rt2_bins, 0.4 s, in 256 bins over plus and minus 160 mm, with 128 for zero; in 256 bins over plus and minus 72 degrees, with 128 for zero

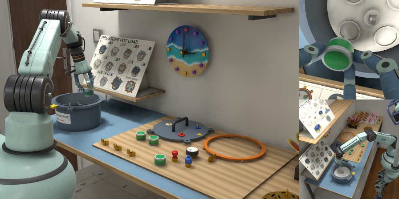R 521 397 174, 16 -15 -98, 41 91 -8, 34, tips 0 -47 146, 12 7 148, -11 7 148. Base. Camera -560 -1015 658, 70 65 -29, 68 -74 0

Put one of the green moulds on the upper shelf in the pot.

0 129 129 109 128 128 128 222 128 128 128 128 128 128 128 128 128 128 128 128
